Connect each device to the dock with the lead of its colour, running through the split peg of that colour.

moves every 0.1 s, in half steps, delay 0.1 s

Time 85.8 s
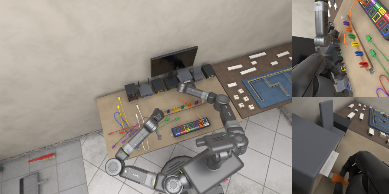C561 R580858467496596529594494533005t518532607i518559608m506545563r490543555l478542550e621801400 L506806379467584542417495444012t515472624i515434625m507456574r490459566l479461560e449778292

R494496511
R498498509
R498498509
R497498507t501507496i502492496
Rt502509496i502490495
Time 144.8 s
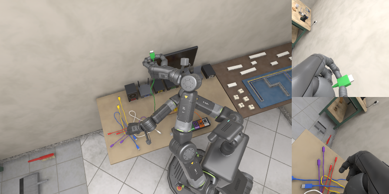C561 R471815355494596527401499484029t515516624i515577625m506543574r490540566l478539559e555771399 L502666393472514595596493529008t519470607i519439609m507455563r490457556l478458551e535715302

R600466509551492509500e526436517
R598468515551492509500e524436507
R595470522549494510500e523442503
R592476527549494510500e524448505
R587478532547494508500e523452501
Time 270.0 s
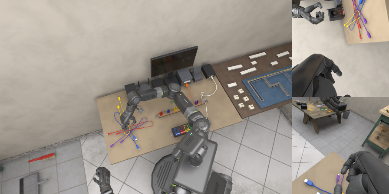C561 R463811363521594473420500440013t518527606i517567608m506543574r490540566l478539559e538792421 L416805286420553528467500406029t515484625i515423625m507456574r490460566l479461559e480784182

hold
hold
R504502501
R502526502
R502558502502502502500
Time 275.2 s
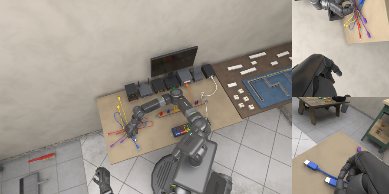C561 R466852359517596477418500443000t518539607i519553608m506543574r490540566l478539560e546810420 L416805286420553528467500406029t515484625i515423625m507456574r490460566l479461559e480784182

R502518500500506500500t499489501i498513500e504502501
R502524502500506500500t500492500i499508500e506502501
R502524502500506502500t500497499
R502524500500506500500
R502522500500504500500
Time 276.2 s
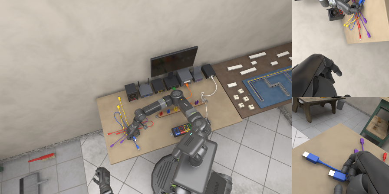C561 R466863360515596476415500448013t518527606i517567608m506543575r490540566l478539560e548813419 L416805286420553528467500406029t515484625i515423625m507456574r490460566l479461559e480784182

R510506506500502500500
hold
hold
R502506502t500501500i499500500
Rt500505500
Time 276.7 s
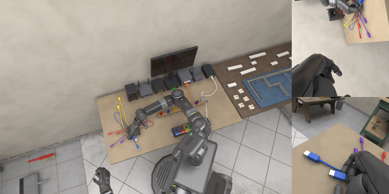C561 R467863360514596475414499448014t518527606i517568607m506543575r490540566l478539560e550813420 L416805286420553528467500406029t515484625i515423625m507456574r490460566l479461559e480784182

R502504502
R502504502i500501501
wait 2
Rt500501500
R502504502
Rt500501500
Rt500501500
Rt500501500
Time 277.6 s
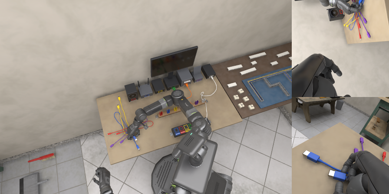C561 R467863360514596475414499448007t518534606i518568607m506543575r490540566l478539560e550813419 L416805286420553528467500406029t515484625i515423625m507456574r490460566l479461559e480784182

Rt500501500
Rt500501500
Rt500498499i500499500m500500499
Rt501503497i501494498m500500498r500500498l501500498
Rt500501500i500496501m500501500r500501500l501500500
Rm500500501r500500501
Ri499502502r500500501
R505502503
R507500505t500501500
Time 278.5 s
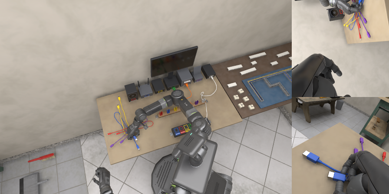C561 R467863360514596475414499448004t518535606i518565607m506543574r490540566l479539560e550813419 L416805286420553528467500406029t515484625i515423625m507456574r490460566l479461559e480784182

Rt500502500
R505500503
hold
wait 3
Rt500498499i500497499
Rt501504497i502491497m500500497r500500497l500500498
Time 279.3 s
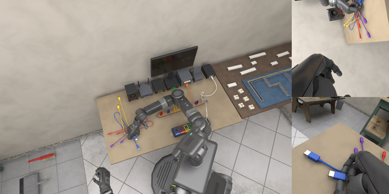C561 R467863360515596476414500448003t518537606i517568608m506543574r490540566l479539560e550813420 L416805286420553528467500406029t515484625i515423625m507456574r490460566l479461559e480784182

Rt500500501i501495500m500501500r500500499l500499500
Rt500498501i500501501
Rt500502499i500496499m501500500l500500499
Rt501509494i501490495m500500497r500500497l500500498
R502498500t501513492i502486493l501500497
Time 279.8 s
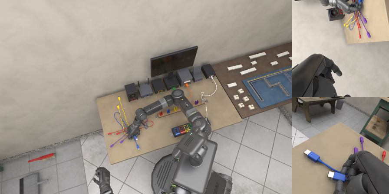C561 R468863360515596476414500448002t518536606i518564607m506544573r490540565l479539559e550813420 L416805286420553528467500406029t515484625i515423625m507456574r490460566l479461559e480784182

R502496500m500500497r500500497l501501497
Rm500500497r500500497
R500494502m500500497l501500498
R500490502t501513493m500500497r500500497l500500498
R502478502m500500497l500500498
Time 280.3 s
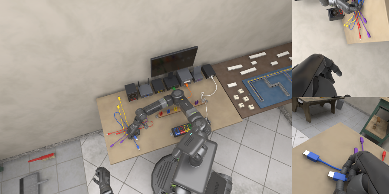C561 R468862360515596476414500448001t518537605i518563607m506544568r490540560l479539555e550813420 L416805286420553528467500406029t515484625i515423625m507456574r490460566l479461559e480784182

R502460500
R502448500m500500497r500501498l500501498
R502448500
R502460500
R502480500m500501498r499501499l500501499
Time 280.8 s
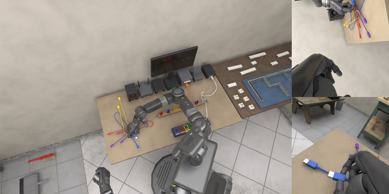C561 R468852360515596476414500449001t518537606i518563607m506544564r491541557l479541552e550809421 L416805286420553528467500406029t515484625i515423625m507456574r490460566l479461559e480784182

hold
hold
R496478511493508504500r500502499
R492456520485520507500
R488436529477530509500 L502498502
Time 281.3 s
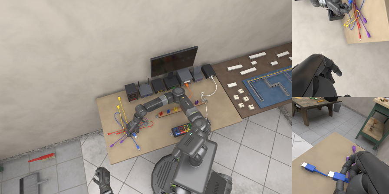C561 R467848362512595472412497452002t518537606i518563607m506545562r490542556l478541551e550808422 L416805286420553528467500406029t515484625i515423625m507456574r490460566l479461559e480784182

R487424534472536512500e546480521
R483414536469540515500 L502498502
R482412539469542515500
R482412539468542513500 L502496502
R483412536468542513500
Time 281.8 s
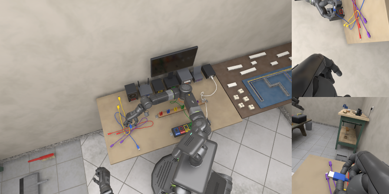C561 R461827370487585448403478489002t518537606i518563607m506545562r490543556l478541551e562804426 L416805286420553528467500406029t515484625i515423625m507456574r490460566l479461559e480784182

R483414534468542513500
R483414534469544515500 L500498502
R483412534469544515500
R485410532468542513500 L503498503
R484408528468542513500 L506498507
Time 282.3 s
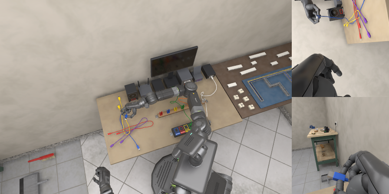C561 R455803379454564438411469534002t518537606i518563607m506545562r490543556l478541551e570800428 L416805287420553528467500406029t515484625i515423625m507456574r490460566l479461559e480784183

R485406524468542513500 L509498512
R486398519468544513500 L510500518500498500500
R485392518468544513500e446510489 L513500522500496500500
R487388513469544515500e431500486 L516498527500496500500
R490382508469542515500e414488482 L519496533500496500500
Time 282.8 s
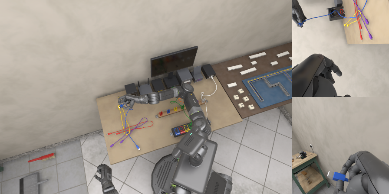C561 R450775385425540448436475573002t518537606i518563607m506545562r490543556l478541551e563803427 L418805291420553526469500405029t515484625i515423625m507456574r490460566l479461559e478785184

R492382502470540513500e400474475 L522498536500496500500
R491380498470540513500e393458468 L526498541500496500500
R492380493474538512500e393440462 L528498545500494500500
R495378489474536510500e398422457 L531498548500494500500
R497384486475534509500 L531496548500494502500
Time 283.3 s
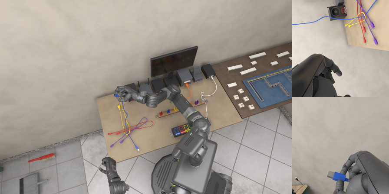C561 R447743386406518471469491595002t518537606i518563607m506545562r490543556l478541551e538794420 L424806302419554523473500404029t515484625i515423625m507456574r490460566l479461559e470787192

R499390486479532509500 L529496547500494502500
R502410489483526506500 L527496539500496500500
R502434491487518505500 L521496528500496500500
R501462496493510504500 L512498518
L506498507
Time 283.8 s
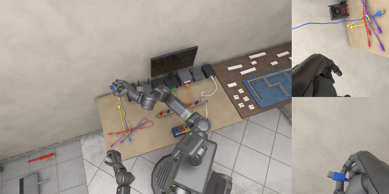C561 R445719384401509491492507599002t518537606i518563607m506545562r490543556l478541551e519775408 L430805312417553519478500403029t515484625i515423625m507456574r490460566l479461559e462790203

hold
hold
R504498501
hold
R504498501
R504498501
hold
R504498501
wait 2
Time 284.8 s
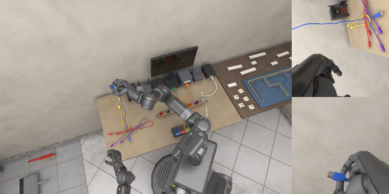C561 R446719384401509492492507599002t518537606i518563607m506545562r490543556l478541551e518773407 L430805312417553519478500403029t515484625i515423625m507456574r490460566l479461559e462791204

R504492499499502506500e505496505 L518498525500498500500
R502486500499504513500e502496502 L532498554500494500500
R502476500497504515500 L545498576500490500500
R502468500497504513500 L549496583500490500500
R504460499498504511500 L545494576500492502500
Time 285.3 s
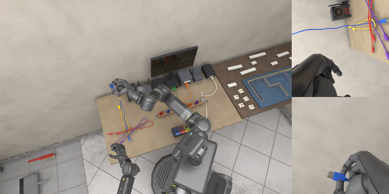C561 R445715384400501494494508600002t518537606i518563607m506545562r490543556l478541551e518773407 L437805324417554515482500402029t515484625i515423625m507456574r490460566l479461559e455793216

R504456499 L540496563500492502500e476500597
R505454497 L536498551500492500500
R503456497 L531496546500494500500
R502456500 L528496545500496500500
R502456500 L526498545500494500500
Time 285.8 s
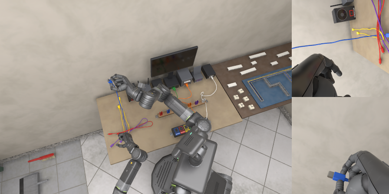C561 R445704384400497496495508600002t518537606i518563607m506545562r490543556l478541551e517766404 L446805339416553509489500401029t515484625i515423625m507456574r490460566l479461559e449794242

R503456497 L528498545500494500500
R503452497e503464487 L531498548500494500500
R503436497e504450483 L538496563500492500500
R504418499e505440474 L549496583500490502500
R504406499e507430466 L558496598500488502500
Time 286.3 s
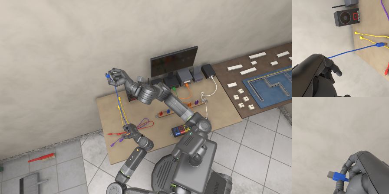C561 R445690384400497496495508600002t518537606i518563607m506545562r490543556l478541551e516756400 L455805354416553504496500400029t515484625i515423625m507456574r490460566l479461559e451794263

R504398499 L564496605500488500500e550480632
R505392497 L567498608500488500500e557446627
R505398495 L561496601500488500500e561416609
R503414493 L551494585502490500500e560426587
R503438495 L538496559502494500500e550464561
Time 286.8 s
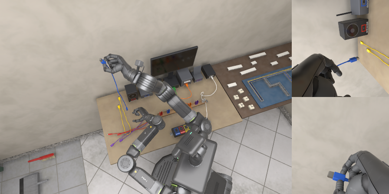C561 R446664385400498495495508600002t518537606i518563607m506545562r490543556l478541551e519735387 L471804381415553493508499400029t515484625i515423625m507456574r490460566l479461559e464783296

R501466496 L519500531502498500500e527490531
hold
hold
hold
L502496498500500500500
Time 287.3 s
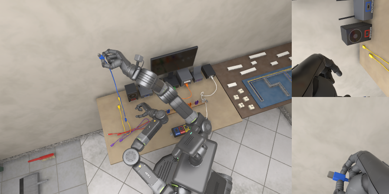C561 R446658385400497495495508600002t518537606i518563607m506545562r490543556l478541551e522729381 L474805387416553492510500400029t515484625i515423625m507456574r490460566l479461559e471778304

hold
R501496494
R500496492
hold
hold
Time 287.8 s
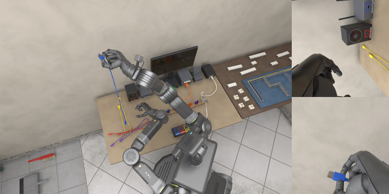C561 R446658384400497496495508600002t518537606i518563607m506545562r490543556l478541551e522729381 L474804387416553491510500400029t515484625i515423625m507456574r490460566l479461559e471778304

hold
hold
hold
hold
hold
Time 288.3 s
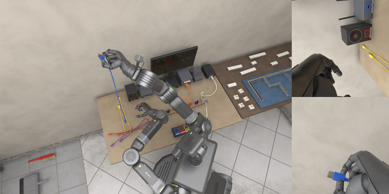C561 R446658384400497496495508600002t518537606i518563607m506545562r490543556l478541551e522729381 L474804387416553491510500400029t515484625i515423625m507456574r490460566l479461559e471778304

hold
hold
hold
hold
hold
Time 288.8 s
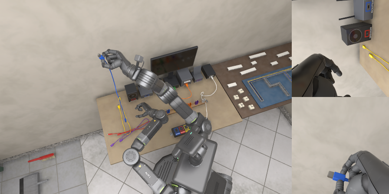C561 R446658384400497496495508600002t518537606i518563607m506545562r490543556l478541551e522729381 L474804387416553491510500400029t515484625i515423625m507456574r490460566l479461559e471778304

hold
hold
hold
hold
hold
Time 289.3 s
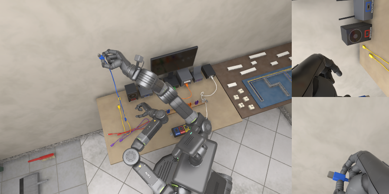C561 R446658384400497496495508600002t518537606i518563607m506545562r490543556l478541551e522729381 L474804387416553491510500400029t515484625i515423625m507456574r490460566l479461559e471778304

hold
hold
hold
hold
hold
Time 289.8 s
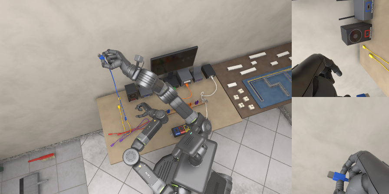C561 R446658384400497496495508600002t518537606i518563607m506545562r490543556l478541551e522729381 L474804387416553491510500400029t515484625i515423625m507456574r490460566l479461559e471778304

hold
hold
hold
hold
hold
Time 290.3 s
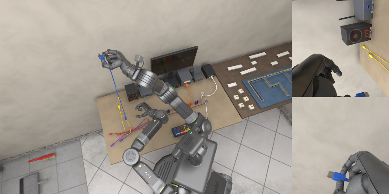C561 R446658384400497496495508600002t518537606i518563607m506545562r490543556l478541551e522729381 L474804387416553491510500400029t515484625i515423625m507456574r490460566l479461559e471778304

hold
hold
hold
hold
hold
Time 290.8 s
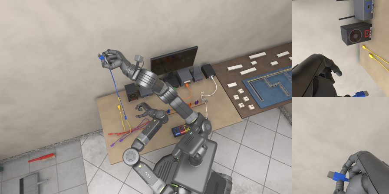C561 R446658384400497496495508600002t518537606i518563607m506545562r490543556l478541551e522729381 L474804387416553491510500400029t515484625i515423625m507456574r490460566l479461559e471778304

hold
hold
hold
hold
hold
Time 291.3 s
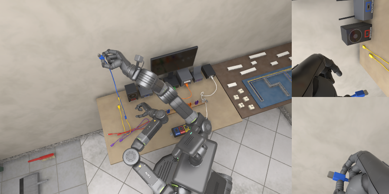C561 R446658384400497496495508600002t518537606i518563607m506545562r490543556l478541551e522729381 L474804387416553491510500400029t515484625i515423625m507456574r490460566l479461559e471778304

hold
hold
hold
L487508499498490502500t500496500i499503500
L473520500497480505500t500494500i499505500
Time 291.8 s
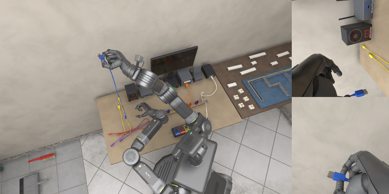C561 R446658384400497496495508600002t518537606i518563607m506545562r490543556l478541551e522729381 L474804387416553491510500401029t515484625i515423625m507456574r490460566l479461559e471778304

L460530503495472507500t500494500i500505500
L447536501494466510500i500504499
L439534495494468510500t501488497i502512497m500500498r500500498l500500499
L438528487495476507500t500497499i500504499m499500500r500500499l500500501
L447516483499486504500t501490498i501510499m500500498r500500498l500500499
